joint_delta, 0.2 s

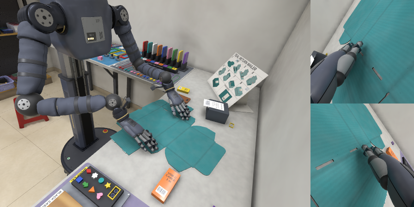R joints 18 31 -43 103 4 -64 36, 528 -167 831, 11 -12 -99, 98 19 9, 30, tips 56 104 75, 27 143 96, 5 154 101, -17 145 97, -39 121 88. L joints 15 20 -24 95 17 -58 -1, 567 166 831, 14 9 -99, -90 43 -9, 30, tips 56 -104 75, 27 -143 96, 4 -154 101, -17 -145 97, -39 -121 88. Torso joints 777. Base. Camera 818 -591 1414, -38 74 -56, 85 52 12

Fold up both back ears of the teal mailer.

R480526502529510512493499t500500500i500500500m500499501l499501498 L456498505555457481537499t499501501i501501501m500501501r500500500l499498498 B500500500
